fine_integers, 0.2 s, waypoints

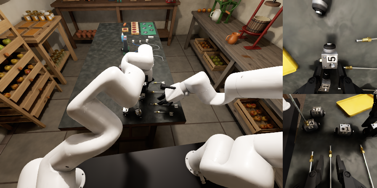R 400 -193 55, 11 69 -71, 99 -16 0, 30. L 545 -105 54, 0 0 -100, -5 -100 0, 32. Camera -26 -10 661, 63 -8 -77, -13 -99 0
39994,-19325,5502,-19184,-16380,-7816,2980,54465,-10522,5399,-31399,855,25,3151

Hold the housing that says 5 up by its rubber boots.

39997,-19325,5502,-19184,-16378,-7818,2980,54634,-11057,6059,-31292,-2655,17,0
